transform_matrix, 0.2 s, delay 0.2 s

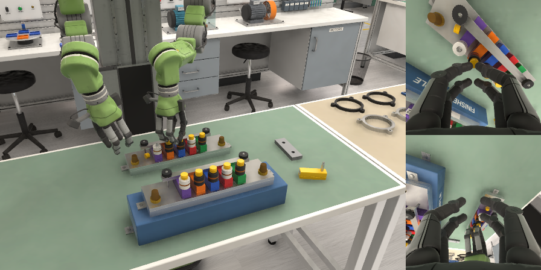R 443 -156 169, -9 23 -97, -94 -35 0, 26, tips 18 -21 147, 18 21 146, -18 21 147, -18 -21 147. L 375 19 105, 6 2 -100, -64 76 -2, 3, tips 18 10 146, 18 -9 144, -18 -10 146, -18 9 146. Base. Camera 1269 -233 680, -79 31 -52, 37 93 0
right matrix: 0.339 -0.937 -0.086 0.443 -0.909 -0.350 0.228 -0.156 -0.244 0.001 -0.970 0.169; gripper: 0.026; thumb: 0.018 -0.021 0.147; index: 0.018 0.021 0.146; middle: -0.018 0.021 0.147; ring: -0.018 -0.021 0.147
left matrix: -0.762 -0.644 0.064 0.375 -0.644 0.764 0.022 0.019 -0.063 -0.024 -0.998 0.105; gripper: 0.003; thumb: 0.018 0.010 0.146; index: 0.018 -0.009 0.144; middle: -0.018 -0.010 0.146; ring: -0.018 0.009 0.146
base: 0.000 0.000 0.000

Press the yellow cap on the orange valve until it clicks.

right matrix: 0.339 -0.937 -0.088 0.444 -0.908 -0.350 0.228 -0.156 -0.245 0.003 -0.970 0.169; thumb: 0.018 -0.020 0.147; ring: -0.018 -0.020 0.147
left matrix: -0.763 -0.644 0.055 0.370 -0.643 0.765 0.041 0.023 -0.068 -0.004 -0.998 0.085; gripper: 0.000; thumb: 0.020 0.006 0.146; index: 0.018 -0.008 0.148; ring: -0.018 0.010 0.146
